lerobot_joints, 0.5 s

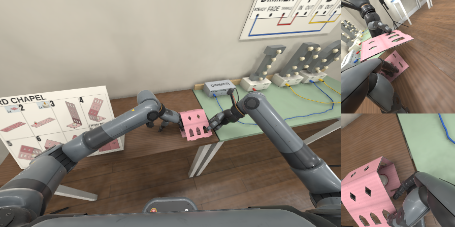R joints 6 52 -5 121 87 -92 80, 440 -192 862, -44 79 -42, 57 -11 -81, 24, tips 16 13 124, 25 62 125, 6 44 75, -13 40 67. L joints 37 38 -47 117 64 -72 -14, 467 -17 821, 0 4 -100, -13 99 4, 96, tips 17 13 122, 29 -106 123, 6 -107 125, -18 -107 121. Torso joints 579. Base. Camera 126 -3 1332, 66 -2 -75, -3 -100 0
{"right_j1.pos": 6.0, "right_j2.pos": 51.6, "right_j3.pos": -4.7, "right_j4.pos": 121.4, "right_j5.pos": 86.6, "right_j6.pos": -91.6, "right_j7.pos": 79.9, "right_grip.pos": 25, "right_thumb_x.pos": 16.5, "right_thumb_y.pos": 12.6, "right_thumb_z.pos": 123.6, "right_index_x.pos": 24.9, "right_index_y.pos": 62.3, "right_index_z.pos": 124.9, "right_middle_x.pos": 5.6, "right_middle_y.pos": 43.8, "right_middle_z.pos": 75.4, "right_ring_x.pos": -13.1, "right_ring_y.pos": 40.3, "right_ring_z.pos": 67.2, "left_j1.pos": 37.4, "left_j2.pos": 37.5, "left_j3.pos": -47.4, "left_j4.pos": 117.2, "left_j5.pos": 63.9, "left_j6.pos": -72.3, "left_j7.pos": -14.3, "left_grip.pos": 100, "left_thumb_x.pos": 16.9, "left_thumb_y.pos": 12.7, "left_thumb_z.pos": 121.9, "left_index_x.pos": 29.1, "left_index_y.pos": -106.0, "left_index_z.pos": 123.5, "left_middle_x.pos": 5.6, "left_middle_y.pos": -107.5, "left_middle_z.pos": 124.8, "left_ring_x.pos": -18.0, "left_ring_y.pos": -107.4, "left_ring_z.pos": 121.1, "t1.pos": 579.4, "forward.pos": 0.0, "left.pos": 0.0, "turn_left.pos": 0.0}

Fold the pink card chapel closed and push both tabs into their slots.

{"right_j1.pos": 8.7, "right_j2.pos": 51.1, "right_j3.pos": -6.8, "right_j4.pos": 118.9, "right_j5.pos": 86.8, "right_j6.pos": -92.3, "right_j7.pos": 77.6, "right_grip.pos": 19, "right_thumb_x.pos": 17.1, "right_thumb_y.pos": 13.9, "right_thumb_z.pos": 123.5, "right_index_x.pos": 23.5, "right_index_y.pos": 52.2, "right_index_z.pos": 125.0, "right_middle_x.pos": 5.6, "right_middle_y.pos": 43.6, "right_middle_z.pos": 74.6, "right_ring_x.pos": -13.4, "right_ring_y.pos": 40.4, "right_ring_z.pos": 66.4, "left_j1.pos": 38.5, "left_j2.pos": 37.0, "left_j3.pos": -48.7, "left_j4.pos": 115.9, "left_j5.pos": 63.7, "left_j6.pos": -74.0, "left_j7.pos": -13.8, "left_grip.pos": 91, "left_thumb_x.pos": 16.9, "left_thumb_y.pos": 12.6, "left_thumb_z.pos": 122.0, "left_index_x.pos": 29.1, "left_index_y.pos": -106.0, "left_index_z.pos": 123.5, "left_middle_x.pos": 5.6, "left_middle_y.pos": -93.6, "left_middle_z.pos": 127.3, "left_ring_x.pos": -17.9, "left_ring_y.pos": -108.1, "left_ring_z.pos": 120.4, "t1.pos": 578.8, "forward.pos": 0.0, "left.pos": 0.0, "turn_left.pos": 0.0}
